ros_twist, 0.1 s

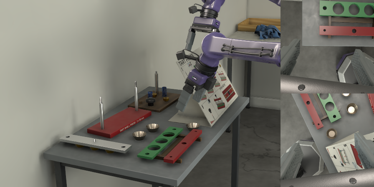R 451 -5 327, 22 37 -90, 87 -50 1, 94. L 444 358 236, 40 -17 -90, -39 -92 0, 94. Base. Camera 261 1773 723, 22 -93 -30, -97 -22 -4

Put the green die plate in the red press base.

right_twist: {linear: {x: 0.000, y: 0.000, z: 0.000}, angular: {x: 0.00, y: 0.00, z: 0.00}}
right_gripper: {position: 0.094}
left_twist: {linear: {x: 0.000, y: 0.000, z: 0.000}, angular: {x: 0.00, y: 0.00, z: 0.00}}
left_gripper: {position: 0.094}
cmd_vel: {linear: {x: 0.227, y: 0.001}, angular: {z: 0.13}}
